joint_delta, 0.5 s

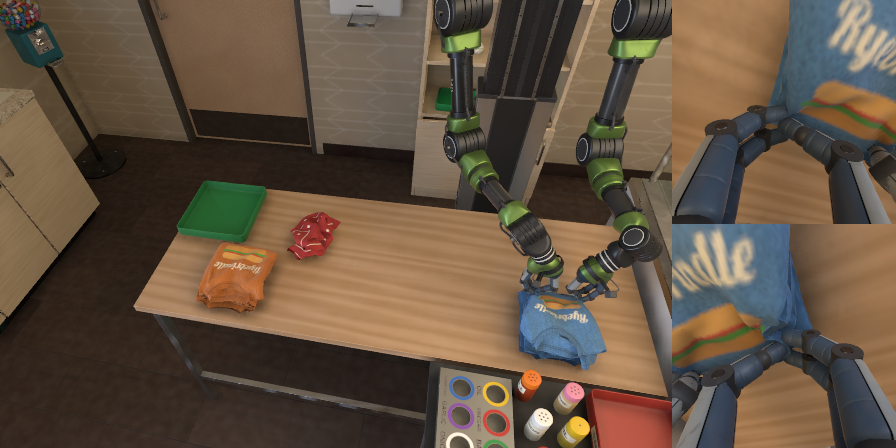R joints -30 12 77 32 -60 128, 499 87 69, 0 3 -100, -29 -96 -3, 0, tips 0 -5 141, 12 6 143, -12 6 144. L joints 9 3 88 42 -86 96, 499 206 68, 0 -4 -100, 27 -96 3, 0, tips 0 3 141, 12 -6 144, -12 0 142. Torso joints 750. Base. Camera 1345 -262 1190, -66 -18 -73, -21 98 -6

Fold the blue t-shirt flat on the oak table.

R497492508498501504500t500520488i500484492m500483491 L502492508500498499500t500481488i500518491m500512493 B500500500
